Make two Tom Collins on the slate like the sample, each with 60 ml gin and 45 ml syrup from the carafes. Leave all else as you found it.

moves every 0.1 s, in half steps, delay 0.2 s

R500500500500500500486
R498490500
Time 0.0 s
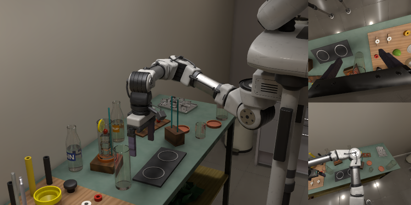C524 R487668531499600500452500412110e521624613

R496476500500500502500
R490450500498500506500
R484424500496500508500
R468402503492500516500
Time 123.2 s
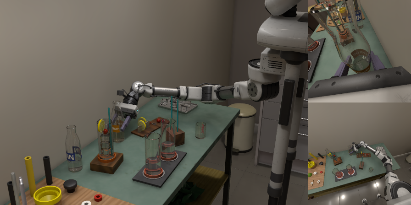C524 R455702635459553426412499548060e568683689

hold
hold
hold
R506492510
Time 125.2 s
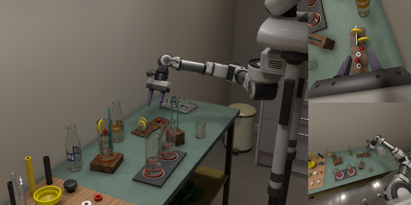C524 R503695685477589460415501552048e604660708

R590504580530502483500
R590504580528502483500e560468499
R588504578528502481500
R582502574528504483500
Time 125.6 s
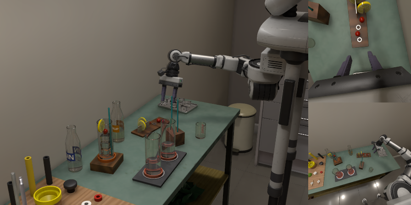C524 R521696701488597480416500554048e617652709

R575502568526502485500
R557500551518502488500
R537500533512502492500
R518500514
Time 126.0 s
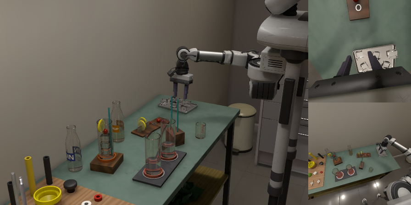C524 R537696714498600497417500555048e627646708

R504500504502500498500
hold
hold
R500514500
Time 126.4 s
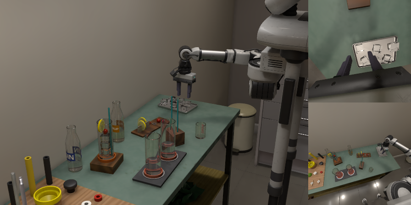C524 R539696716500600500417500556048e628645707

R500530500500502500500
R502552500500504500500
R502562500500504500500
R502560500
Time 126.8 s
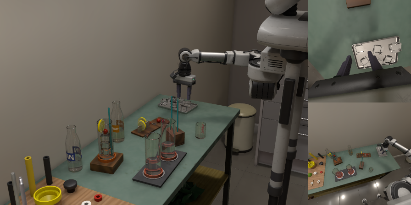C524 R539702716500600500418500557048e628647707

R500548500
R500536500
R500526500
R500514500
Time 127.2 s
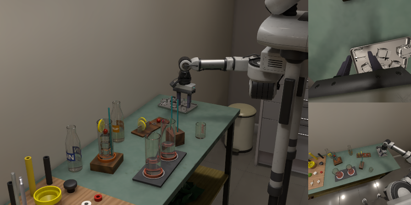C524 R539712716500600500418500557048e628652707

hold
hold
R500500500500500500477
hold
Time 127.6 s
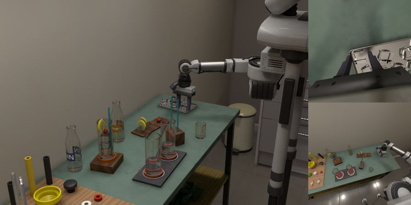C524 R539714716500600500418500557048e628653707

hold
hold
hold
hold
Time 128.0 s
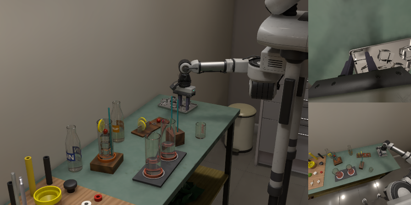C524 R539714716500600500418500557033e628653707

hold
R500498500500500500490
hold
hold
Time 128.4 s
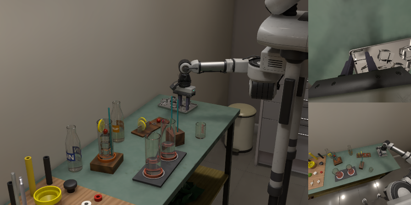C524 R539714716500600500418500557033e628653707

hold
hold
hold
R500486500
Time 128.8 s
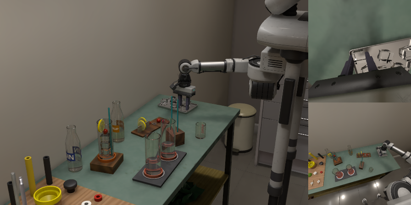C524 R539714716500600500418500557033e628653707

R500470498
R498450496
R494436492e494474504
R481428472
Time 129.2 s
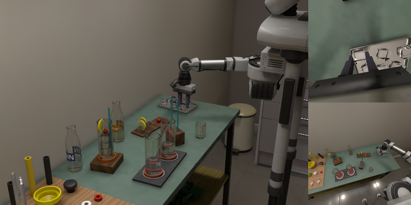C524 R539709716500600500418500557033e628650707

R467430449
R457428433500498500500
R453430427
R452430425500496500500
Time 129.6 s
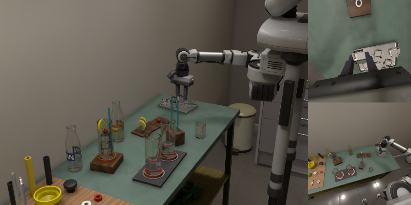C524 R533694707500600500418500557033e623643708

R452430425
R451430427
R452430425498498500500
R452434423e436434485
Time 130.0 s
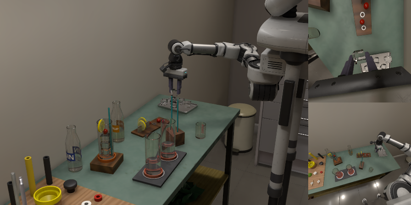C524 R523679692500600501417499556033e611635708

R452440417500498500500e436428479
R452448411500498500500
R454460407
R454470403498496500500
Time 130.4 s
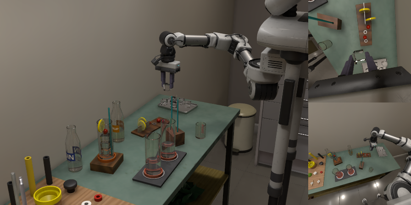C524 R513667675500600500416500555033e597622704

R456480399
R458488395500498500500
R462496395500498500500e417500468
R464500393e417504464
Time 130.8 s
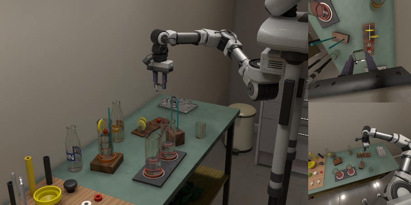C524 R504662655500600500415500553033e581617698

R466502393500498500500
R470500391500498500500
R472498389
R474500389498498500500
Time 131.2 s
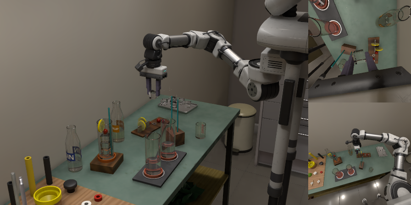C524 R497662636500600500415500552033e569617692

R476500389498498500500
R482502390500496500500
R486502388
R494504388
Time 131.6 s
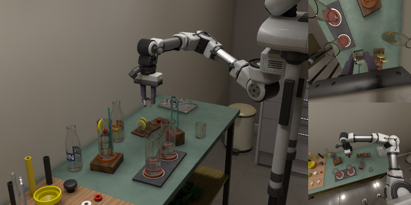C524 R492662610500600500414500550033e551614677

R502508388498498500500
R510512388
R516512390500498500500e455506431
R524514398500498500500e457516435
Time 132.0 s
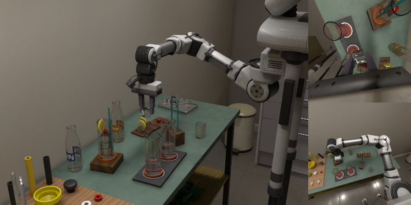C524 R492664587500600500413500549033e540613662

R528516411e465514441
R521512434e479508460
R515508456
R508504478
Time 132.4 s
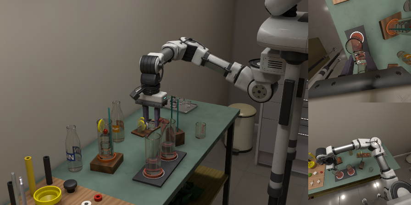C524 R496667570500600500412500548033e534615652

R502502494500498500500
hold
R500498500
hold
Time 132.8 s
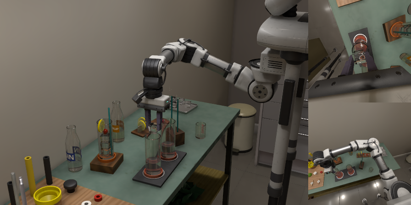C524 R497667566500600500412500548033e532616648

hold
hold
hold
hold
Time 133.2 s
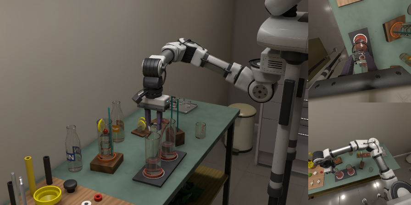C524 R497667566500600500412500547033e532615648

R498506498
R496514498
R494522498
R494526498
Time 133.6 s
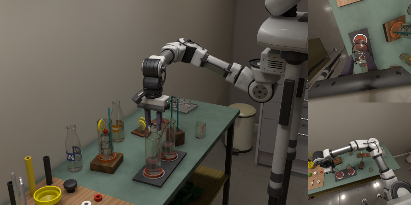C524 R497668566500600500412500547033e532616648

R498526500
R500522500500500500510
R500512500500500500509
hold
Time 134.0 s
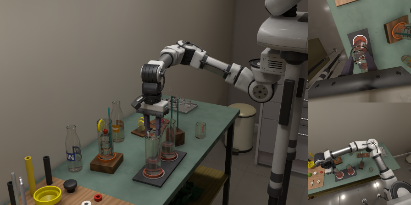C524 R496673566500600500412500547033e531618648

hold
hold
hold
hold
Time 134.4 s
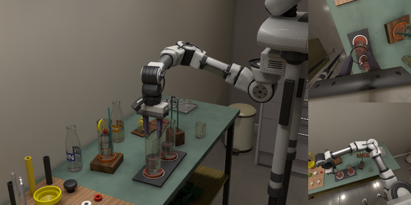C524 R496674565500600500412500547042e531619648

hold
hold
hold
hold
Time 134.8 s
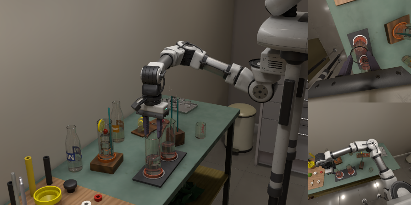C524 R496674565500600500412500547042e531618648

R500500502
hold
hold
hold
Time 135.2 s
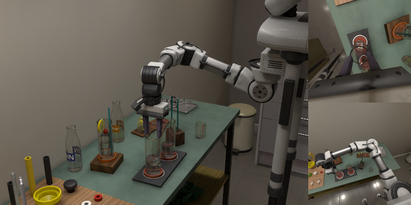C524 R496674566500600500412500547042e531618648

hold
hold
hold
hold
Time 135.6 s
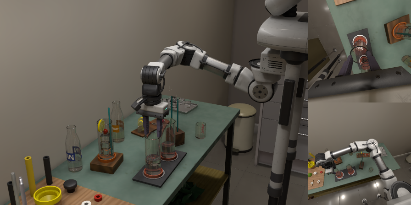C524 R496674566500600500412500547042e531618648

hold
hold
R500488502
R498476510500502500506
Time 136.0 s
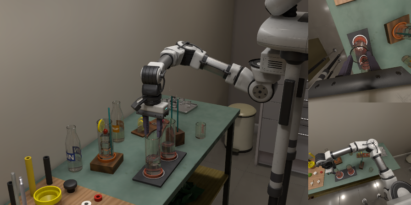C524 R496674566500600500412500547042e531618648

R497474536
R495480566500504502500
R494490594500506500500
R492496608500508500500
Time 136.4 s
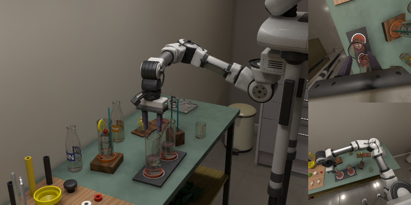C524 R496669572500600500413500549048e534616654

R492500614500508500500
R492500616500506500500
R492500618500506500500
R492500616500508500500
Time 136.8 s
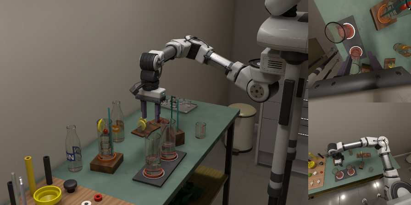C524 R494669595500600500415500553048e544617670

R494500616500508500500
R494500616500508500500
R496502616502508500500
R498500616502508500500
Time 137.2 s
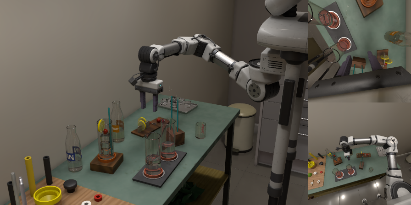C524 R493669619500600499418500558048e555619684

R502500616500506500500
R504500616500506500500
R508500616500508500500
R514500614502508500500
